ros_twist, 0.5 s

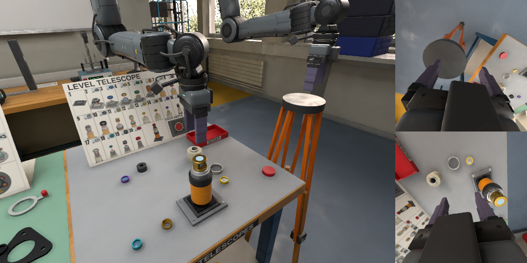R 322 -226 1012, 0 -1 -100, 90 -43 1, 65. L 487 184 1078, 0 0 -100, 0 -100 0, 94. Base. Camera 654 -563 1272, -61 63 -48, 74 68 -4

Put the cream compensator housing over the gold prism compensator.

right_twist: {linear: {x: -0.126, y: 0.115, z: -0.117}, angular: {x: 0.00, y: 0.01, z: 0.68}}
right_gripper: {position: 0.068}
left_twist: {linear: {x: 0.000, y: 0.000, z: 0.000}, angular: {x: 0.00, y: 0.00, z: 0.00}}
left_gripper: {position: 0.094}
cmd_vel: {linear: {x: 0.000, y: 0.000}, angular: {z: 0.000}}
